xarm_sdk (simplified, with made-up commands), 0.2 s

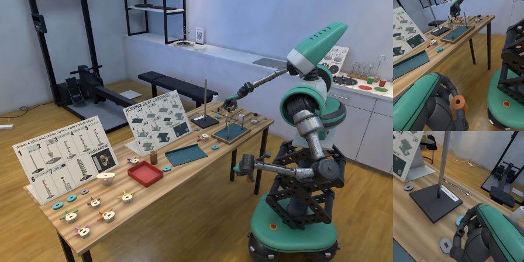R 581 -254 76, 2 34 -94, 100 -1 2, 4, tips 18 33 106, 18 59 108, 7 45 63, -10 43 56, -22 42 50. L 208 400 77, -24 -25 -94, -71 71 0, 12, tips 18 -28 107, 18 -64 108, 6 -45 63, -10 -43 56, -22 -42 51. Base. Camera -54 1468 940, 40 -77 -49, -89 -46 1
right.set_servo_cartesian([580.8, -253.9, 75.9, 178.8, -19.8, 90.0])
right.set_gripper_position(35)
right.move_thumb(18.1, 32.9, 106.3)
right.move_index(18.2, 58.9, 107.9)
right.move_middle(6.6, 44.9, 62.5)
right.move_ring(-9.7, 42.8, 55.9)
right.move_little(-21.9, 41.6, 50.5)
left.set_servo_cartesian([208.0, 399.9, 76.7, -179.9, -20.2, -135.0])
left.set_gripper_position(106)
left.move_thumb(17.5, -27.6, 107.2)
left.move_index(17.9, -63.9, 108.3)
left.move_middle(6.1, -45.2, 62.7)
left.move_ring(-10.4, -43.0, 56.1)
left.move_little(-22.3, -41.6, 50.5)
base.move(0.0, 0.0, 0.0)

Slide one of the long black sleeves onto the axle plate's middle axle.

right.set_servo_cartesian([564.3, -199.8, 104.0, 179.5, -20.2, 97.3])
right.set_gripper_position(0)
right.move_thumb(17.8, 38.1, 103.7)
right.move_index(19.3, 52.9, 105.2)
right.move_middle(6.6, 44.9, 62.4)
right.move_ring(-9.9, 42.6, 56.1)
right.move_little(-21.2, 40.8, 51.2)
left.set_servo_cartesian([208.0, 399.9, 76.8, -179.8, -20.2, -135.0])
left.set_gripper_position(0)
left.move_thumb(17.7, -33.8, 104.9)
left.move_index(19.5, -53.8, 103.0)
left.move_middle(6.1, -44.5, 62.5)
left.move_ring(-10.7, -42.4, 55.8)
left.move_little(-22.0, -41.6, 50.4)
base.move(0.0, 0.1, 0.0)
